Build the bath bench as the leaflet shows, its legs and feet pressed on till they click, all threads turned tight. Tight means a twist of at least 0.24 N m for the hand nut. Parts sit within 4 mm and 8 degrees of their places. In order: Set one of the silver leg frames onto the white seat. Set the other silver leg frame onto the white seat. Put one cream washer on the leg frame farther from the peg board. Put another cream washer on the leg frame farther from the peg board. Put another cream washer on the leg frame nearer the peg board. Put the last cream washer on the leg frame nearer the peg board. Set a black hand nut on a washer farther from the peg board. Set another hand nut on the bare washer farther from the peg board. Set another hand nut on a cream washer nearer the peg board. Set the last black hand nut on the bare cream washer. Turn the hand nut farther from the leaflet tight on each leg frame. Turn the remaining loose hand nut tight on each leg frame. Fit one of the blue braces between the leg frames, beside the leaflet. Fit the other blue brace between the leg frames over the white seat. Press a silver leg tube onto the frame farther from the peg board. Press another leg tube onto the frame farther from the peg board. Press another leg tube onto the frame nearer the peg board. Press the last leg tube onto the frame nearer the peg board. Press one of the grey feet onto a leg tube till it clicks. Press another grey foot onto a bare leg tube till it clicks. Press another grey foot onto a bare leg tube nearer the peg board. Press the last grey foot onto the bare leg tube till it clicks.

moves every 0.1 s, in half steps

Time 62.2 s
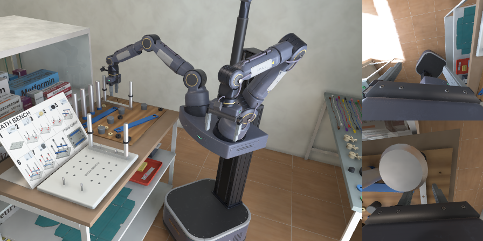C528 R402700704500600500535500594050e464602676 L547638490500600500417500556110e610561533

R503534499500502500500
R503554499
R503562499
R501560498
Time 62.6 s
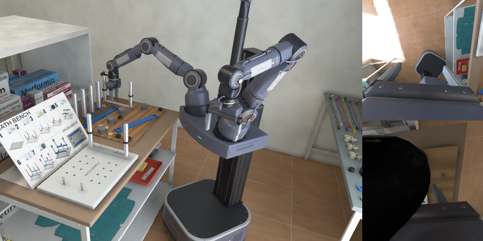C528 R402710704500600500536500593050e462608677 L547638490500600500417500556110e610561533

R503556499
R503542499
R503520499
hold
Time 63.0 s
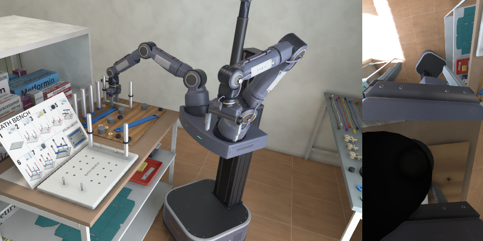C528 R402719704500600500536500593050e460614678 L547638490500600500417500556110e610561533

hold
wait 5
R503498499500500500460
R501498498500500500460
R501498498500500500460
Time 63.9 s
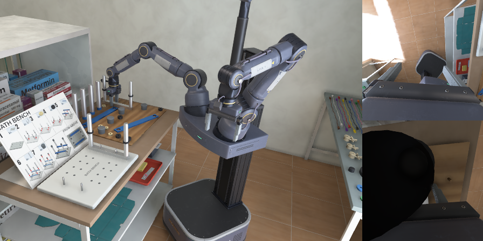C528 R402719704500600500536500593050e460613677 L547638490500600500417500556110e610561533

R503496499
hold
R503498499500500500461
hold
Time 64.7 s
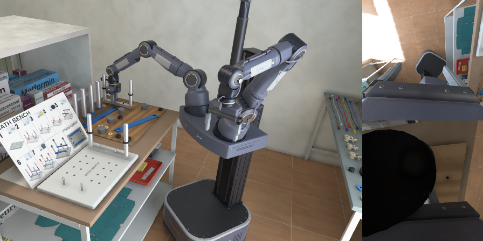C528 R402714704500600500536500593024e460611677 L547638490500600500417500556110e610561533

R517426468500502500500
R524420443e530418477
R529420427500502500500
R528418420500502500500 L503500499
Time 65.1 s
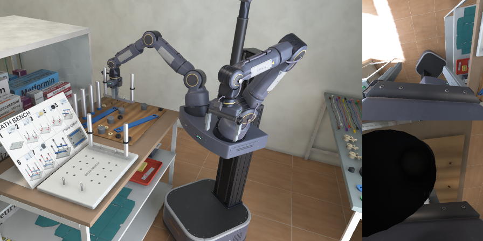C528 R407699692500600500537500593024e466596673 L547638490500600500417500556110e610561533

R527418418
R525422417
R521424415
R520422412498502499500
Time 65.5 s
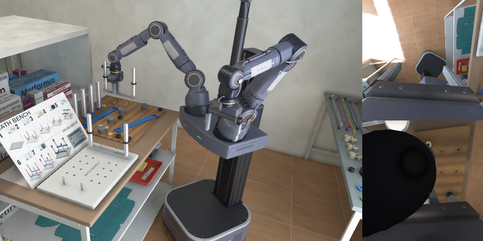C528 R411683674500600500538500593024e474581664 L547638490500600500417500556110e610561533

R519424410
R518428412500504500500
R516436422
R514450440
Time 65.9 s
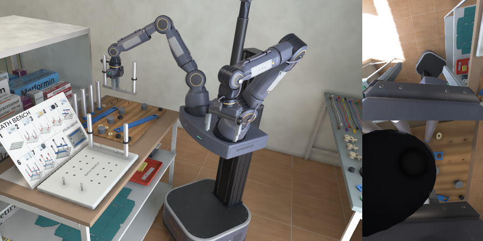C528 R414669657499600500540500592024e482572658 L547638490500600500417500556110e610561533

R510472469
hold
R500498500
hold
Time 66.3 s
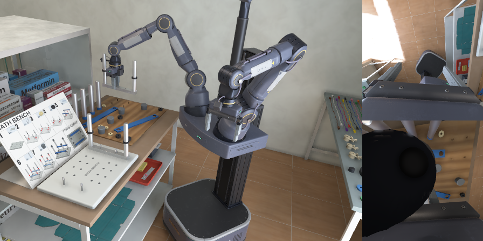C528 R415668655500600500540500592024e484570657 L547638490500600500417500556110e610561533

hold
hold
B506504504
B516512511
B529521519
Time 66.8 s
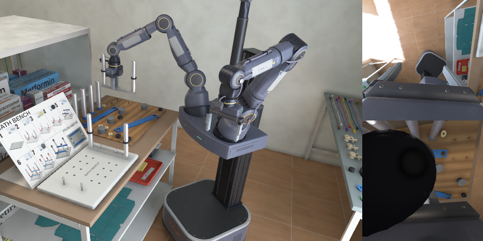C528 R413668651499600499539501592024e482570653 L548638487500600499417500555110e610561530

R500498491501500498500 B539528525
B546534530
B550537533
B548536532
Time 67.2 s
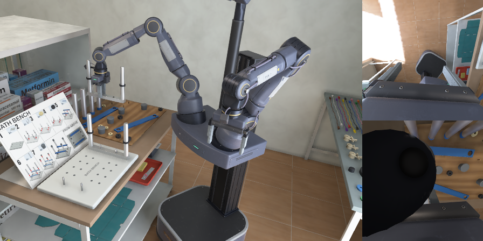C528 R401668616500600500531500595024e469571626 L548638465500600500413500548110e607561513

B543532529
B535526524
B523517516
B511508508
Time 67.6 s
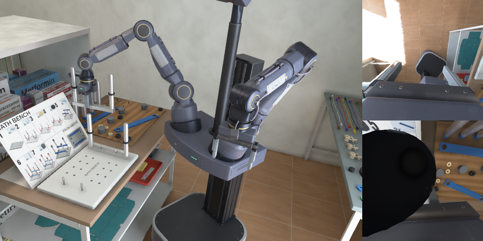C528 R394668587500600500525500597024e461570602 L551638446500600500409500542110e606562499

hold
hold
hold
hold
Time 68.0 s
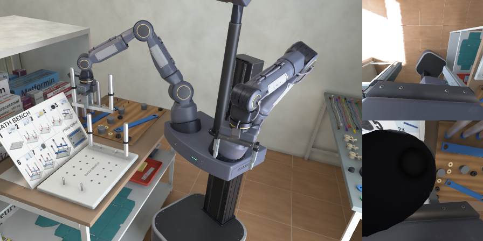C528 R393668587500600500524500597024e460571601 L551638446500600500409500542110e606561499

hold
hold
hold
E493501
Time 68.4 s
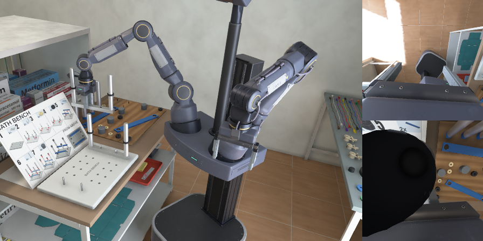C528 R393668587500600500524500597024e460571601 L551638446500600500409500542110e606561499

E471505
E439511
E406517
E385521
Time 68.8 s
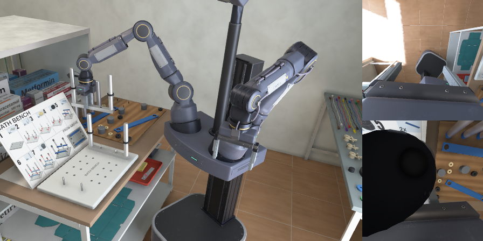C528 R393668587500600500524500597024e460571601 L551638446500600500409500542110e606561499

E383522
E399519
E432513
hold
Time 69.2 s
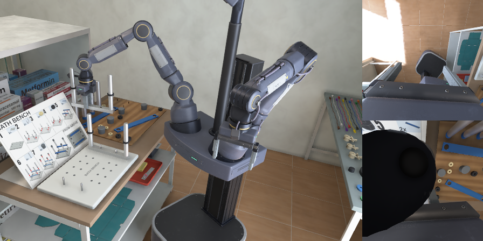C528 R393668587500600500524500597024e460571601 L551638446500600500409500542110e606561499

hold
hold
hold
hold
hold
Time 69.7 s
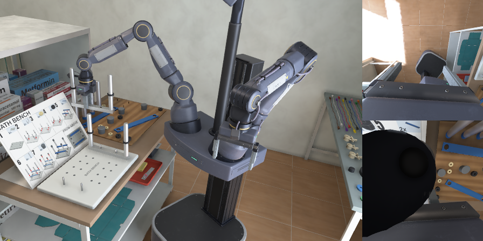C528 R393668587500600500524500597024e460571601 L551638446500600500409500542110e606561499

R501474472
R503450442
R504444413
R505456401
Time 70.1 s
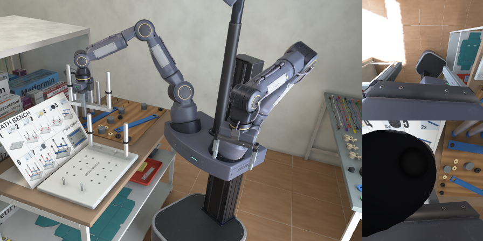C528 R393660574500600500524500597024e461569598 L551638446500600500409500542110e606561499

R504476393
R504494389500502500500
R504516393
R503532395498502500500
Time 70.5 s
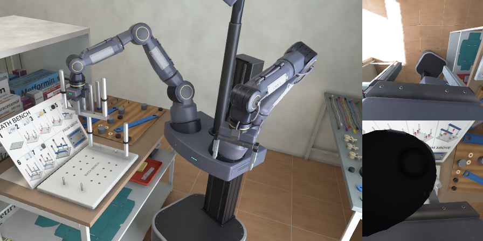C528 R394660551500600501525499597024e458572588 L551638446500600500409500542110e606561499

R501544401498502500500
R499554402498502500500
R500560406500504500500
R500562410
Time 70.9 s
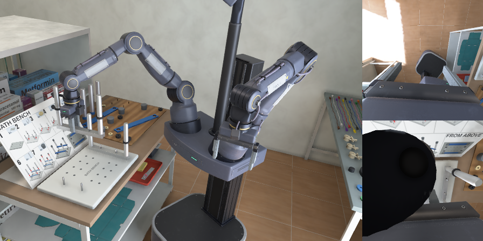C528 R394672531501600501528499596024e451579575 L551638446500600500409500542110e606561499

R500562412498504500500
R500564410
R500564410498504502500
R502562411500504502500
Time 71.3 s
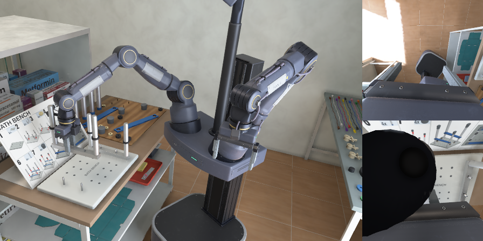C528 R393686512500600500530500595024e446590561 L551638446500600500409500542110e606561499

R502560413500504500500
R501556420498504500500
R502548432498504500500
R503540445
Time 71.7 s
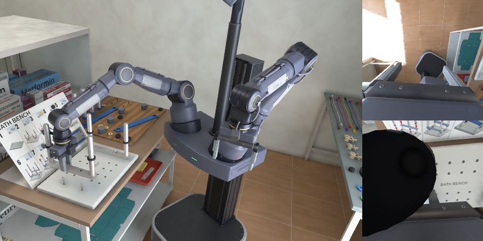C528 R393697496500600500533500594024e444605547 L551638446500600500409500542110e606561499

R501530470
R501526492
R500520502
R500514504
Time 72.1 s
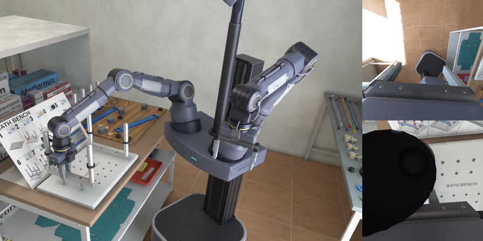C528 R393703493500600500533500594024e444611544 L551638446500600500409500542110e606561499

R500506502
hold
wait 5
R500498504
hold
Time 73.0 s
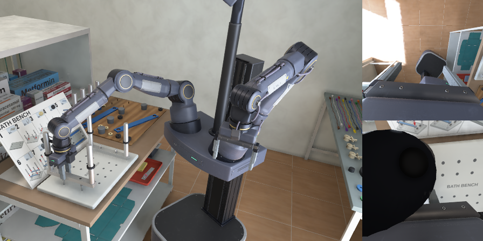C528 R393704493500600500533500594024e443612544 L551638446500600500409500542110e606561499

R502496502500502500500
R502496502
R502496502500500500500
hold
hold
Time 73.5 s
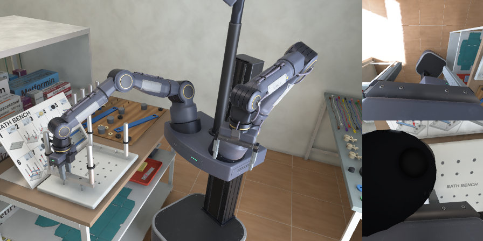C528 R393704494500600500534500594024e444611544 L551638446500600500409500542110e606561499

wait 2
R502498500
R504500500
R506502499
R504506500
R502508502
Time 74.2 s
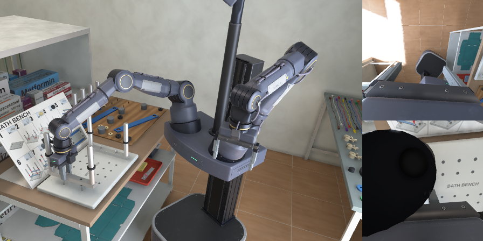C528 R394705493500600500534500594024e444612544 L551638446500600500409500542110e606561499

R500510502
R500508502
R500508502
R500508502
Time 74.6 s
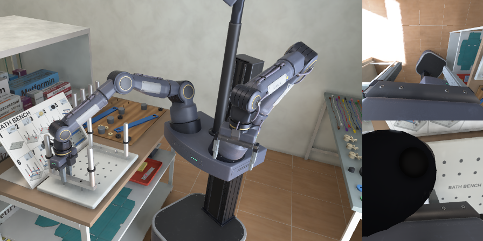C528 R394707493500600500534500594024e443613543 L551638446500600500409500542110e606561499

R502508502
R502508502
R502508502
R500510502
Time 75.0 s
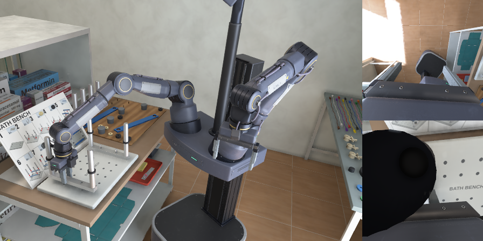C528 R394709493500600500534500594024e443615543 L551638446500600500409500542110e606561499

R500508500
R502508500
R502508502
R502508502
